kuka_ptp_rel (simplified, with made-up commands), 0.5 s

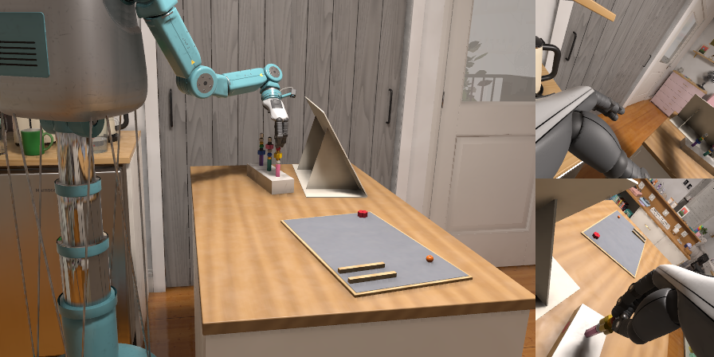R joints 26 9 29 70 -39 -112 110, 335 -502 155, 0 1 -100, -86 -51 0, 2, tips 13 40 123, 23 53 124, 6 61 125. L joints -19 29 20 111 96 -67 12, 327 252 299, -8 -92 -37, -99 4 12, 96, tips 15 12 123, 21 -106 124, 4 -106 125. Torso joints 586. Base. Camera -1132 -957 463, 91 31 -27, 32 -95 2

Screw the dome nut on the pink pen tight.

R: PTP_REL {A1 0.63, A2 0.13, A3 0.20, A4 -1.09, A5 -0.15, A6 -0.20, A7 1.02}
R: GRIP(0.0)
R: SET_thumb({thumb_x -2.4, thumb_y -14.0, thumb_z 5.5})
R: SET_index({index_x 1.5, index_y 3.2, index_z 0.8})
R: SET_middle({middle_x 0.7, middle_y 9.3, middle_z 4.0})
L: PTP_REL {A1 0.13, A2 0.02, A3 -0.09, A4 -0.10, A5 -0.05, A6 0.01, A7 0.04}
